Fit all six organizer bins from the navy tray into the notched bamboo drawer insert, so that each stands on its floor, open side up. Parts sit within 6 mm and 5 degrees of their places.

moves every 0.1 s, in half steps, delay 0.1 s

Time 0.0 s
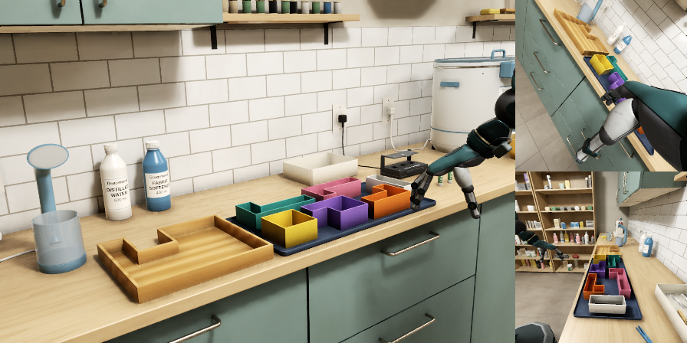C515 R596583477500600499418500558096t515488623i521606624m504606625e654452442

hold
Rt507504501i500503499m500501500
Rt537527501i501509496m500509499
Rt558557487i503525486m500522495
Rt552583467i505531479m500539482
Rt513590453i505531475m500536479
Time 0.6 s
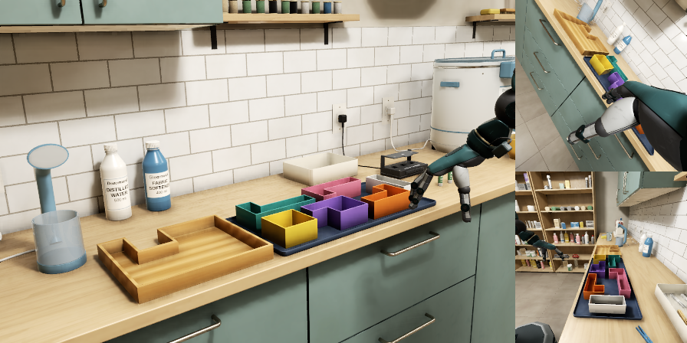C515 R596583477500600499418500558090t550510624i522614621m504616624e654452442

Rt487565462
Ri501505495m500508493
Rt488510496i500496503m501500500
Rt495503499i498478514m501488509
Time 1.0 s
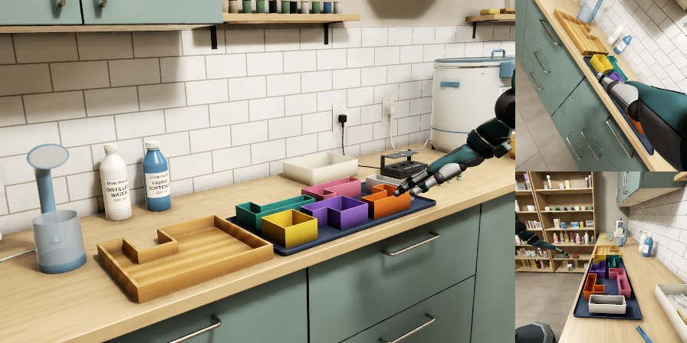C515 R596583477500600499418500558034t564598577i527643598m504651604e654452442

Rt501498502i497456513m501464515
Rt501497503i497447502m500446509
Rt503497502i498461492m500452500
Rt504497501m500468492
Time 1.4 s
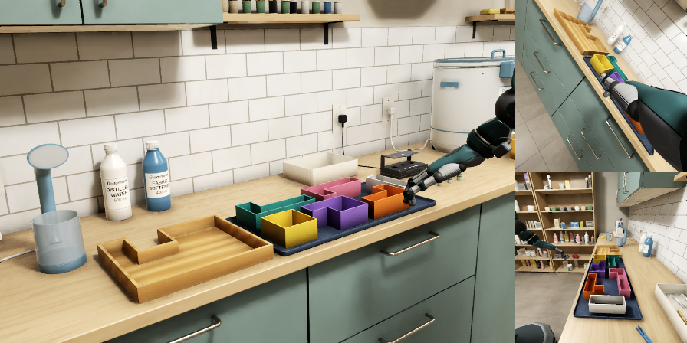C515 R596583477500600499418500558000t561599578i524600613m505617619e654452442

Ri500494496
Rt502498501
Ri500496498m500494498
Ri500494495m500493495
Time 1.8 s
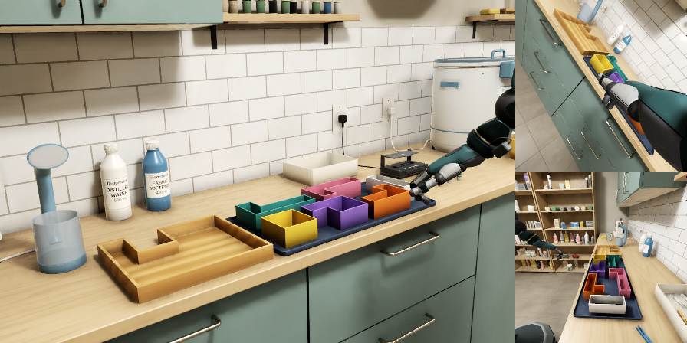C515 R596583477500600499418500558000t565597579i523581605m505585611e654452442

Rt499500500i500493495m500492495
Rt498500500i500494496m500493496
Rt497501500i500494497m500493496
Rt496502500i500493496m500492495
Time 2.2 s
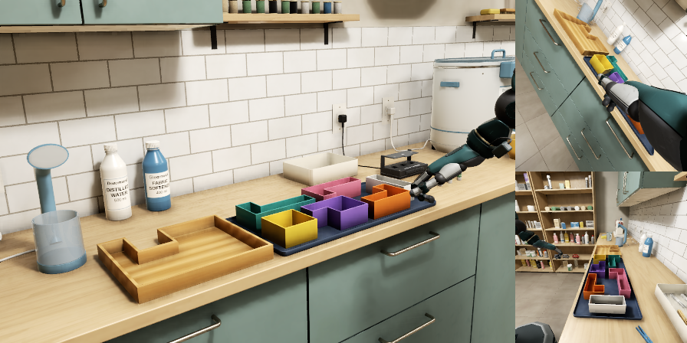C515 R596583477500600499418500558000t563596579i523574600m505576606e654452442

Rt494503499i500494496m500493496
Rt503499500i500498500m500498500
hold
Rt505497501
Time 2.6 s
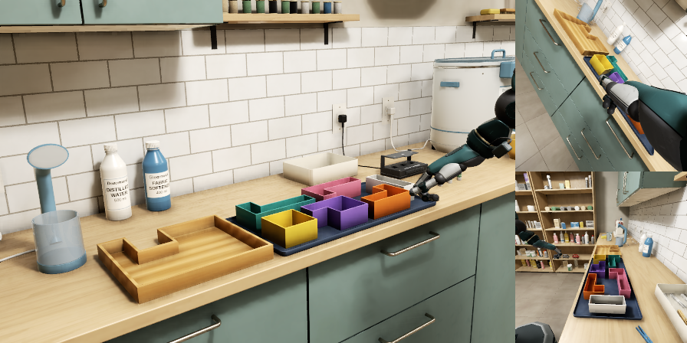C515 R596583477500600499418500558000t559598579i523567596m505568602e654452442

hold
Rt502498501
Rt503493504
Rt501494503
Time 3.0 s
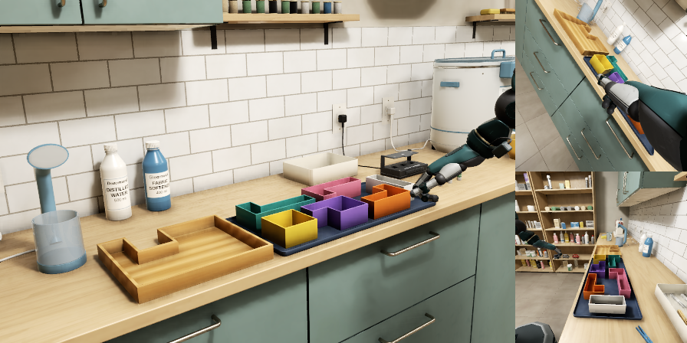C515 R596583477500600499418500558000t565595580i523568598m505570603e654452442

Rt512487505
Rt522477505
Rt522477505
Rt519475503
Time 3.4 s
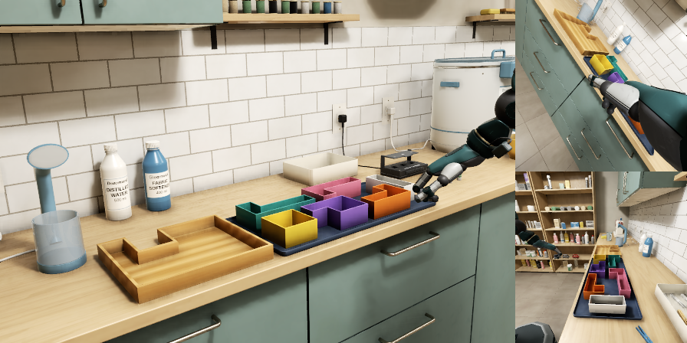C515 R596583477500600499418500558000t580578586i523568598m505570603e654452442

Rt513477502
Rt507479504
Rt505480504
Rt504479503
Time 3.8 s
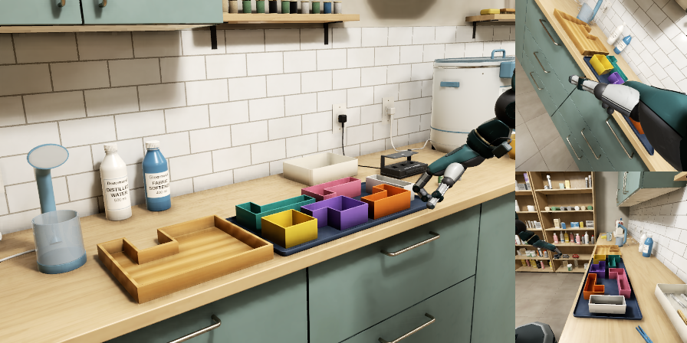C515 R596583477500600499418500558003t595551590i523568598m505570603e654452442

Rt504479502
Rt500479504
Rt498479504
Rt495480505 B503500503
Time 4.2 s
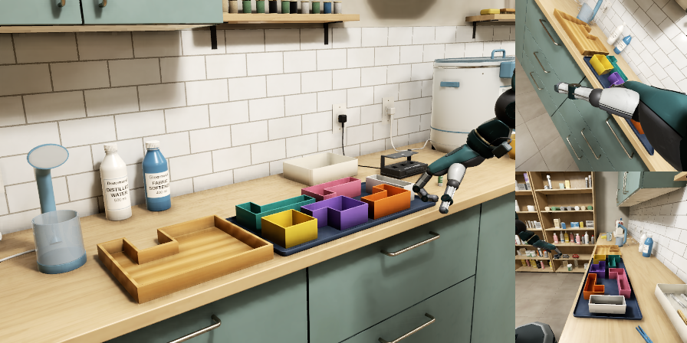C515 R596583477500600499418500558027t598526595i523568598m505570603e654452442

Rt494481505 B510500512
Rt493480504 B520500525
Rt492480502 B530501538
R496502501t491485504 B539502549
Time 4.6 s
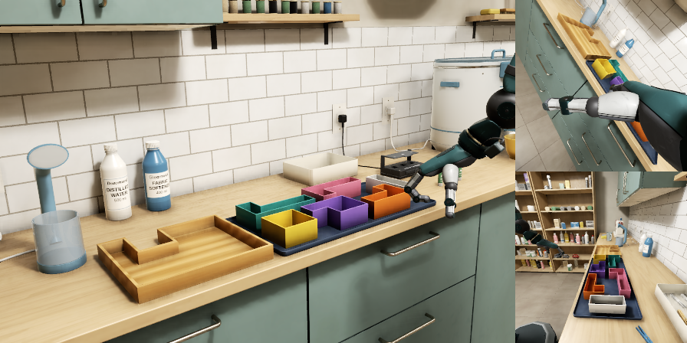C515 R589583476499600499416500554051t590503600i523568598m505570603e650452443

Rt489490505 B548503559
Rt489495507 B555503566
R497500500t489496507 B560504572
Rt488497506 B563504577
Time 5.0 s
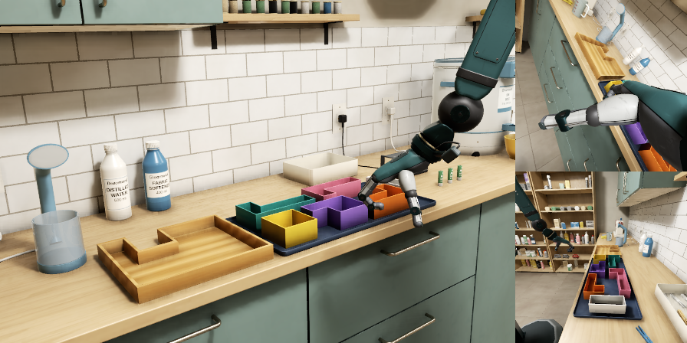C515 R563583468500600499408500538063t578490607i523568598m505570603e630452446

Rt488497506 B566505580
Rt487498506 B567505581
Rt485498506 B566505580
Rt486499505 B563505576
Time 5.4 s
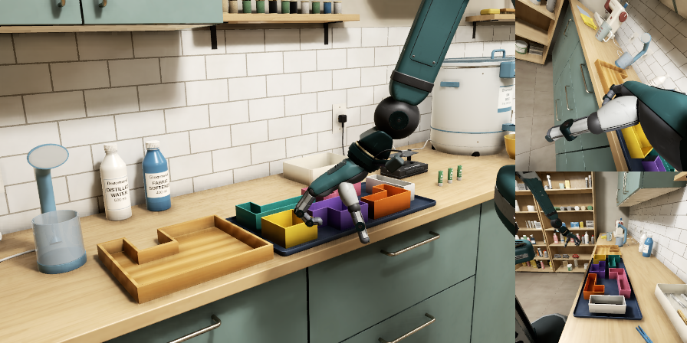C515 R534583452500600499402500519067t565487613i523568598m505570603e602452444

Rt486499505 B559504571
Rt486500504 B553504564
Rt486500503 B546503555
Rt487500503 B538502545
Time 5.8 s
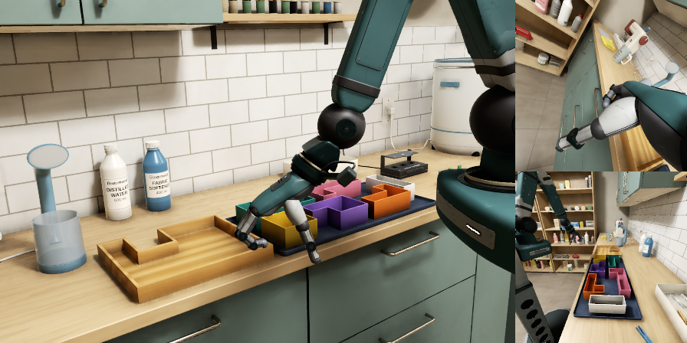C515 R506583429500600499400500495068t544486620i523568598m505570603e577452438

Rt486500502 B529501532
R501500502t485501502 B518501521
Rt486502501 B508501511
R504498502t486502501
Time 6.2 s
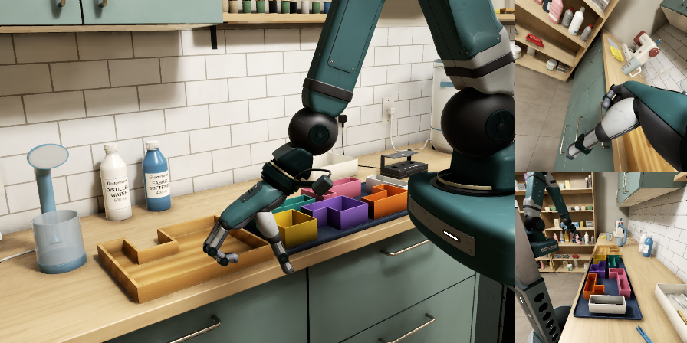C515 R497583419500600499401500487067t527486623i523568598m505570603e564452432

hold
hold
Rt498500500
hold
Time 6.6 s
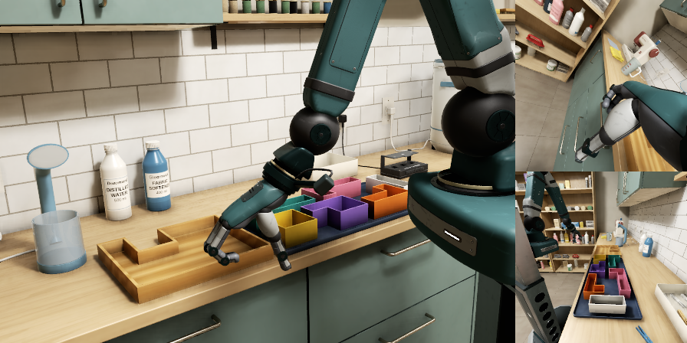C515 R497583419500600499401500487065t516488623i523568598m505570603e564452432

hold
hold
hold
R489498513500504497500 B500500500
R479496530501510494500
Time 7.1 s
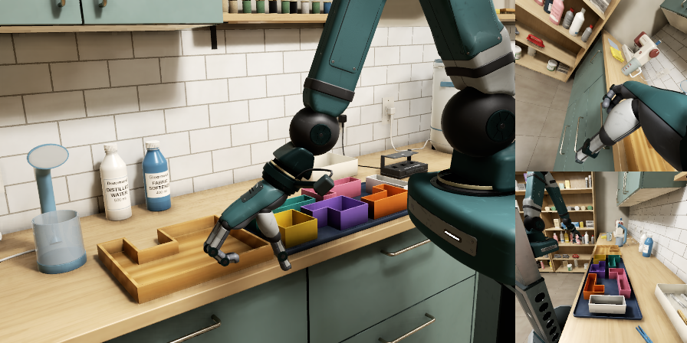C515 R497583418500600499401500487066t515488623i523568598m505570603e564452432

R464492563502518489500
R454488594503524483500
R456486617502530482500
R462486630500532480500
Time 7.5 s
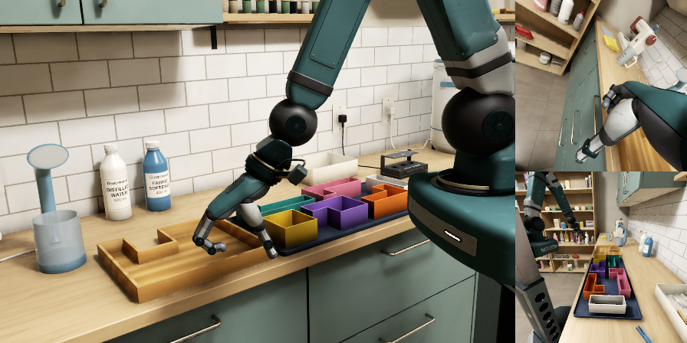C515 R491582430508600500400508498066t515488623i523568598m505570603e562452435

R473488637500532480500
R481490642498532480500
R491490642498530480500
R499490643496530481500
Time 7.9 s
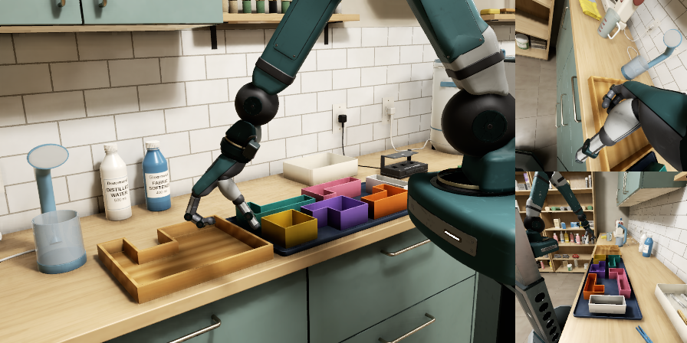C515 R485579455522598495405522521066t515488623i523568598m505570603e558454443

R509492643496530483500
R519494644494530485500
R528494642493530483500
R534496640491528484500
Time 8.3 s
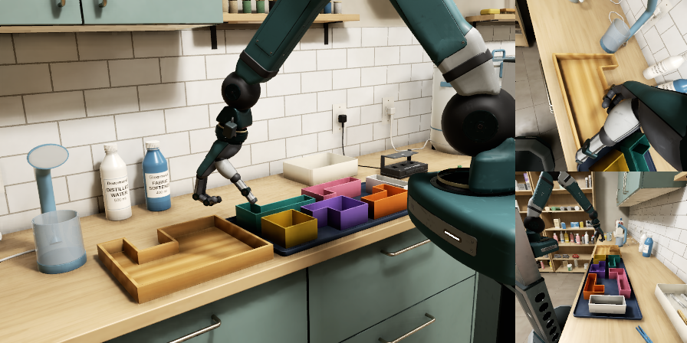C515 R486577483532594486415535539066t515488623i523568598m505570603e554458454

R541498637491528484500
R551498633490528485500
R560498629490528485500
R564498624488526487500
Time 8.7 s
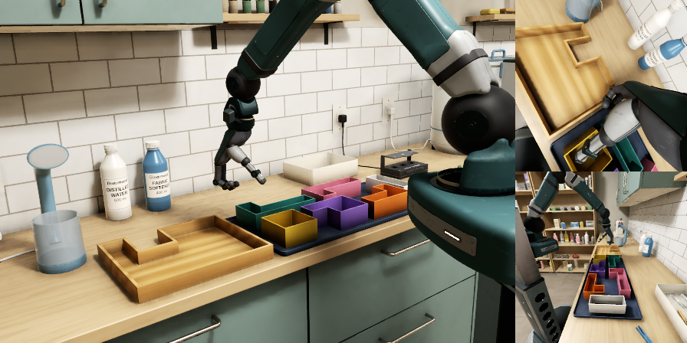C515 R494576510538588472429547553066t515488623i523568598m505570603e552464468

R568500616489526488500
R567502604489524491500
R555502577493518493500
R535500546495510496500
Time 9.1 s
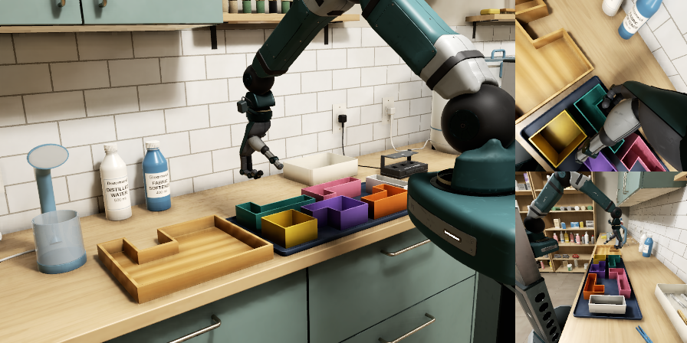C515 R507576533539582458445558560066t515488623i523568598m505570603e554471482

R516500518498504497500
hold
R500500500500500500500
hold
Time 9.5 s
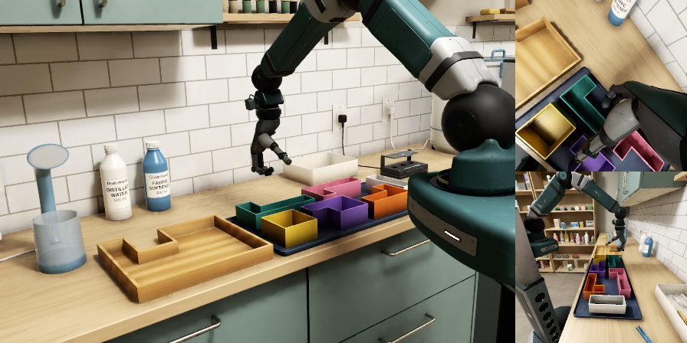C515 R512576539539580454449561561066t515488623i523568598m505570603e555473486

Rt500510501
Rt498515502
Rt498530503
Rt497526502
Rt499524501
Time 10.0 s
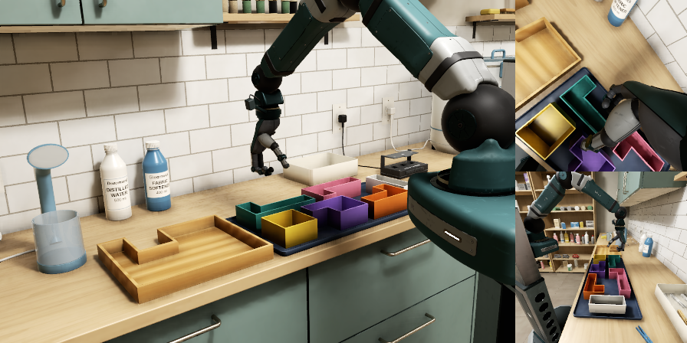C515 R512576539539580454449560561045t513508626i523568598m505570603e555473486

Rt501522499
Rt503520498
hold
hold
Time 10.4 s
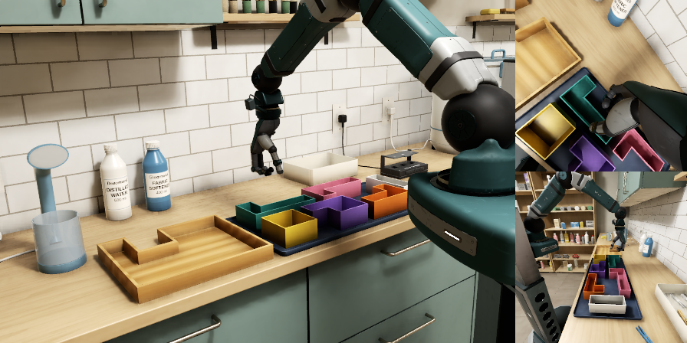C515 R512576539539580454449560561019t514535625i523568598m505570603e555473486

hold
R498508501
R498520501500502500500
R497538502500504500500
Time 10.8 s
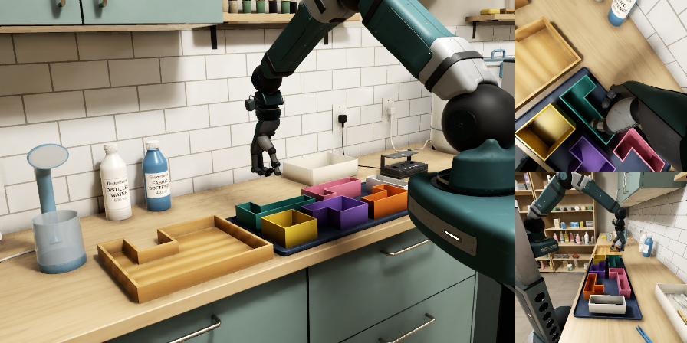C515 R512577539539580454449560561014t515539625i523568598m505570603e555474486

R498554504500504500500
R496564505501504502500
R498568504501504502500
R498568501
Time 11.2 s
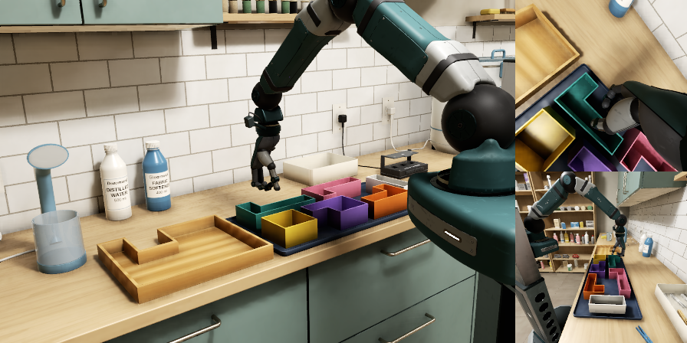C515 R511587540537580453450560562014t515539624i523568598m505570603e553478489

R499562498
R500546497500500500500
R502528496
R503512498
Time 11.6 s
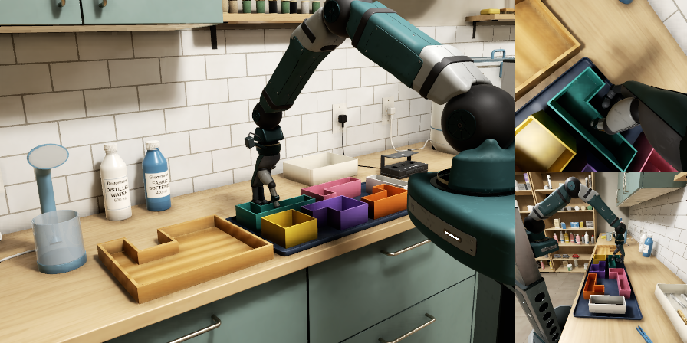C515 R511600540537580452451560563014t515539624i523568598m505570603e550485493

hold
R500500500
hold
Rt502512495i500496502m499496502
Rt503514494
Rt503513494m500496502
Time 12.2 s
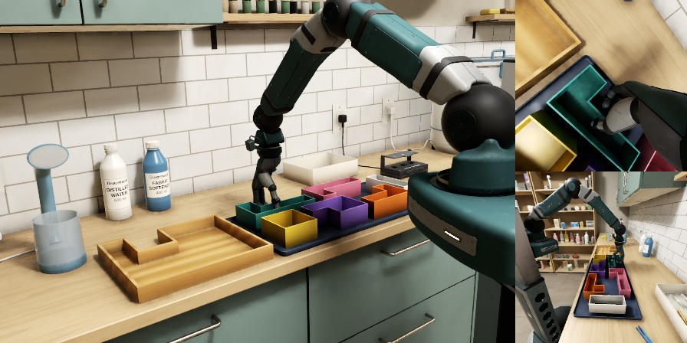C515 R511601539537580452451560563012t516541624i523567598m505569604e550485493

Rt502509495i500496501m500496501
Rt503512493i500496501m500496501
Rt503514492i500496501m500496501
Rt503514492i499496501m501496501
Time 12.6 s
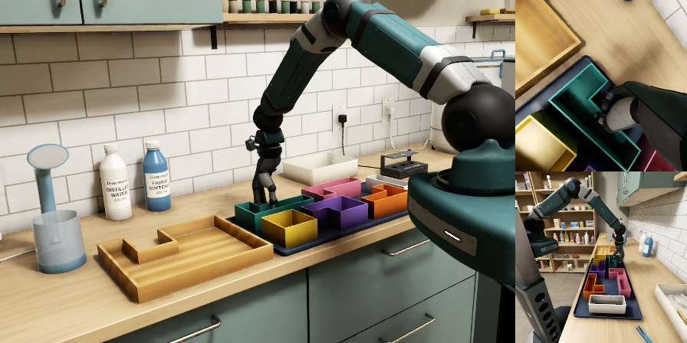C515 R511601539537580453451560563000t518553618i523562600m504565606e550485493

Rt502514492i499496501m501495501
Rt501513493
Rt500513493m500495501
Rm500496501
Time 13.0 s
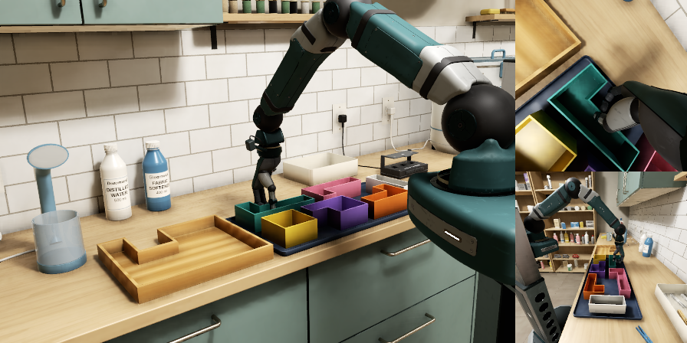C515 R511601539537580453451560563000t519552619i522561601m505563607e550485493

Rt499514492
hold
R500498500
R500490500
R500480500
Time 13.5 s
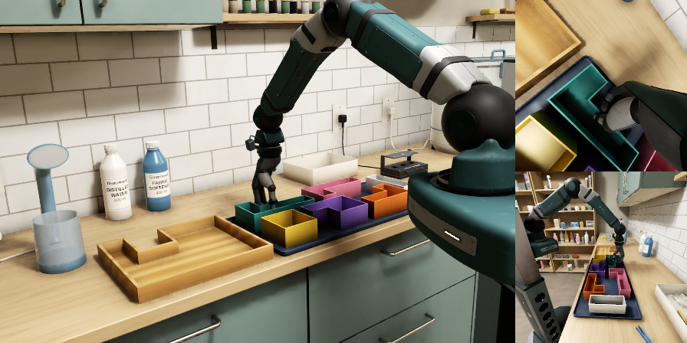C515 R511601539537580453451560563000t518551620i522560602m505562608e550485493

R500458500
R500438500
R499424498500496500500
R493426493500488500500
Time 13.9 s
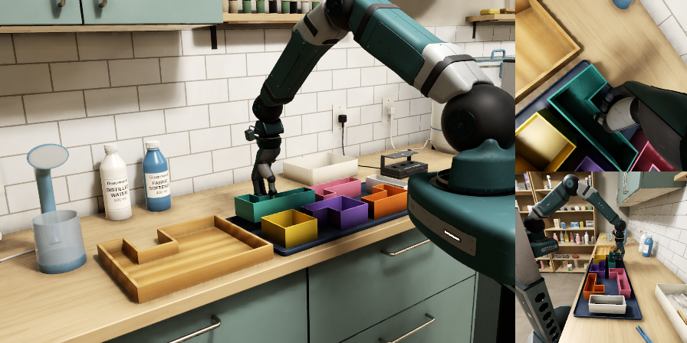C515 R511593540537580453451560563000t518551620i522560602m505562608e551481491

R477440477500460500500
R459460463499434498500
R449480453499418498500
R447494449500414500500
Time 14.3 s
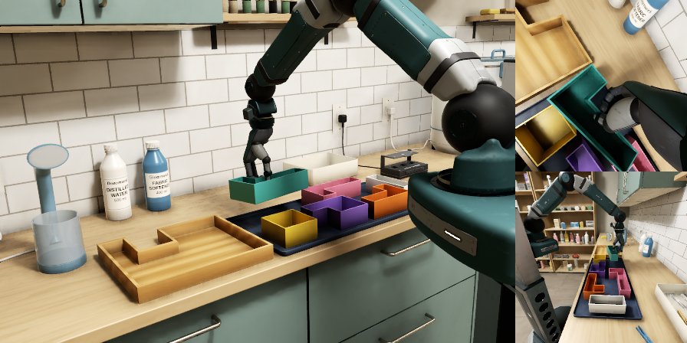C515 R509581537545580461440560553000t518551620i522560602m505562609e551475485

R448500448500412500500
R450500447500412500500
R451500449500414500500
R453500448500414500500
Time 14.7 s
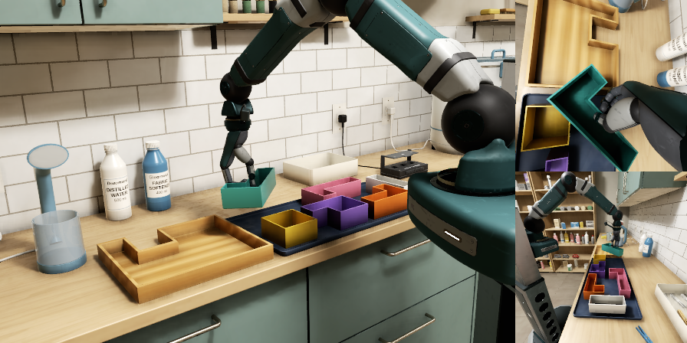C515 R498580528560580494420560508000t518551620i522560602m505562609e545475479

R453498448500412500500
R454498446500412500500
R454498446500412500500
R457500447499414498500
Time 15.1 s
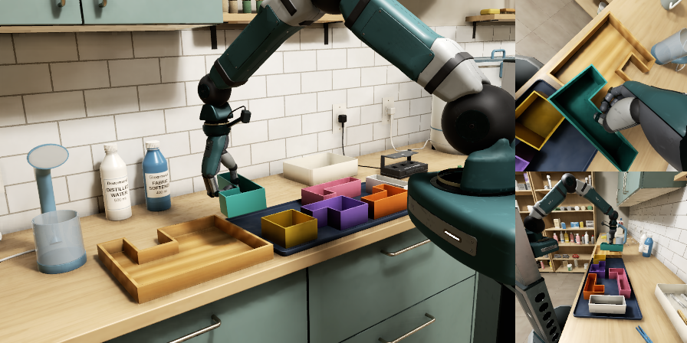C515 R487580517549580535434560455000t518551620i522560602m505562609e540474472

R458500449499414498500
R461500449500412500500
R461498449500412500500
R461498449500414500500
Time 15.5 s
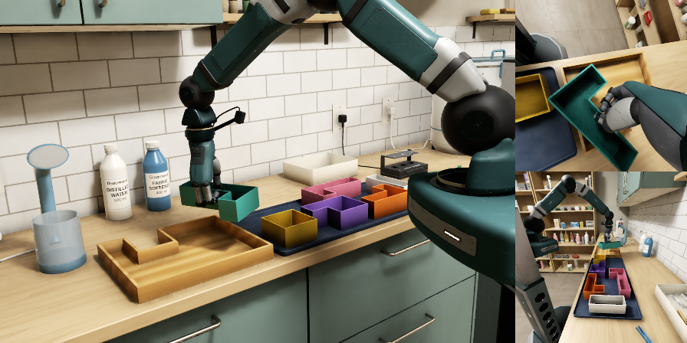C515 R477580507520580557474560425000t518551620i522560602m505562609e537474465

R461500452500414500500
R462502453500414500500
R463508455500416500500
R467514460500424500500
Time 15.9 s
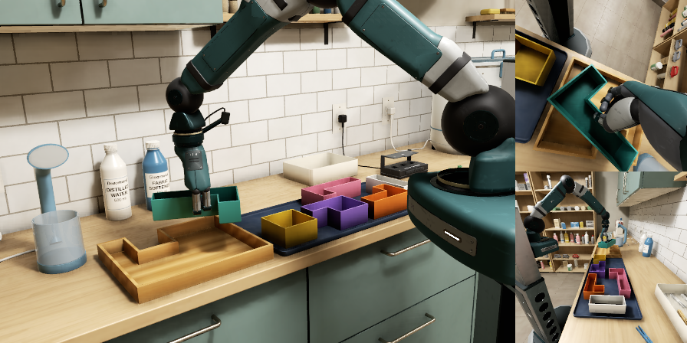C515 R469580498487580559517560422000t518551620i522560602m505562609e535473459

R477520472500446500500
R489520488500474500500
R498514497500492500500
R500504500500498500500
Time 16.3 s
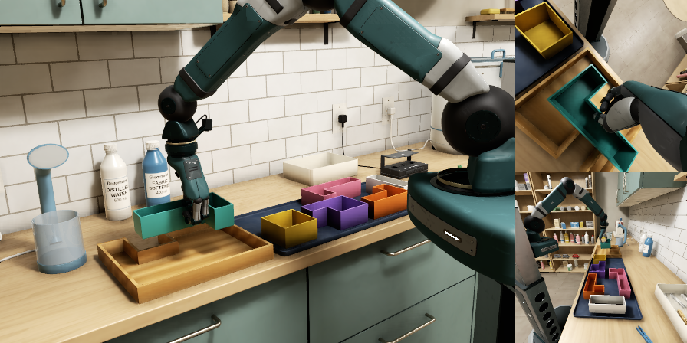C515 R462584490462580547550560438000t518551620i522560602m505562609e533474457

hold
hold
hold
R503502493499500498500
R504506488498498494500
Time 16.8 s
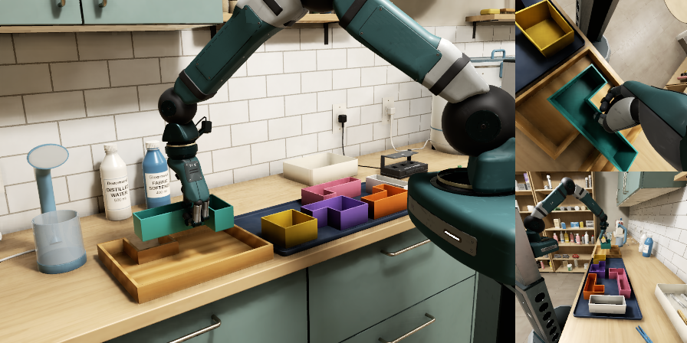C515 R462584490462580546551560438000t518551620i522560602m505562609e533475457

R504508488498498494500
R501510492
R502516496499500498500
R502522499
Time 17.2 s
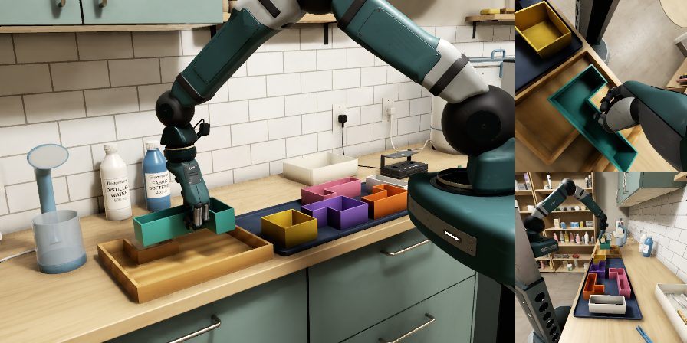C515 R462586488464582545553558438000t518551620i522560602m505562609e531475457

R500526500
R500526500
R502528499
R500528500
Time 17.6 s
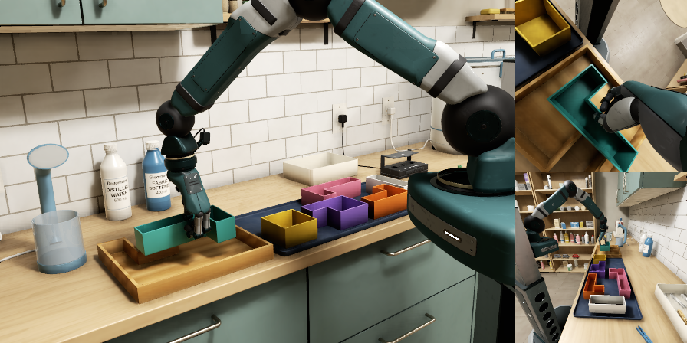C515 R462591488464582545554557438000t518551620i522560602m505562609e529478457

R498530501
R498530501
R501528502
R501520502
